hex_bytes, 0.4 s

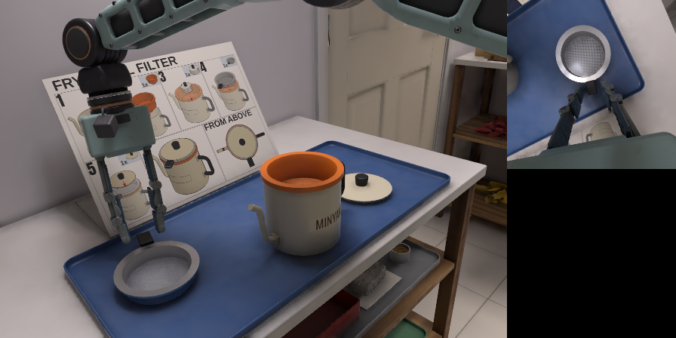R -208 344 544, 9 97 -21, -89 -1 -45, 42. Camera 1221, -3 43 90, 100 8 0

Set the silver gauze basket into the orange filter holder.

7E07FF887800800800B18
